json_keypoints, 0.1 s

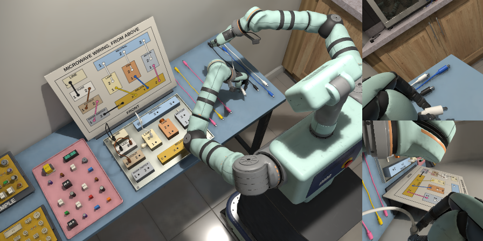R 603 -39 208, 60 9 -80, 0 99 11, 2, tips 13 28 104, 14 48 105, 6 37 55. L 430 -61 53, -26 -2 -97, -6 100 -1, 2, tips 13 -29 104, 14 -48 106, 6 -38 53. Base. Camera -122 555 1289, 42 -23 -88, -57 -82 -6
{"right": {"points": [531.4, -49.5, 303.6, 602.8, -49.8, 206.6, 602.9, -27.9, 209.1], "thumb": [13.2, 28.2, 104.2], "index": [13.6, 48.3, 105.3], "middle": [5.6, 37.4, 54.8]}, "left": {"points": [460.4, -58.1, 169.3, 429.0, -50.1, 53.2, 430.3, -71.6, 53.4], "thumb": [12.7, -29.0, 104.1], "index": [13.5, -48.2, 105.5], "middle": [5.8, -38.0, 53.2]}, "base": [0.0, 0.0, 0.000]}

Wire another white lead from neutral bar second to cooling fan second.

{"right": {"points": [542.6, -45.8, 306.2, 600.6, -44.1, 200.7, 602.4, -24.5, 203.9], "thumb": [12.9, 33.6, 103.0], "index": [14.6, 41.7, 103.0]}, "left": {"points": [456.1, -51.6, 180.8, 435.5, -43.8, 62.4, 436.9, -63.7, 62.6], "thumb": [14.5, -39.5, 100.8], "index": [14.8, -38.0, 102.1], "middle": [5.8, -38.2, 52.7]}, "base": [0.1, -0.2, 0.000]}
